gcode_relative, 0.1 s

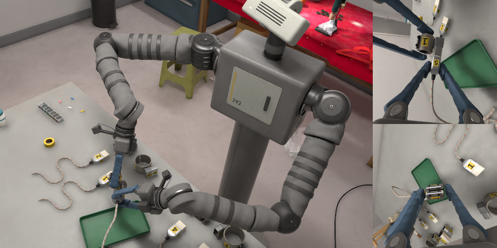R 511 -254 926, 42 12 -90, -72 -56 -41, 58. L 556 -193 910, 19 -82 -54, -9 53 -84, 21. Camera 1060 340 1956, -62 -38 -69, -59 80 8

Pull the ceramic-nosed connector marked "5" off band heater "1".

T1 G91 G1 X0.1 Y0.0 Z1.9 A-0.9 B-0.8 C-0.4 S58.0
T2 G91 G1 X-0.8 Y0.3 Z4.3 A2.8 B1.1 C1.0 S0.4
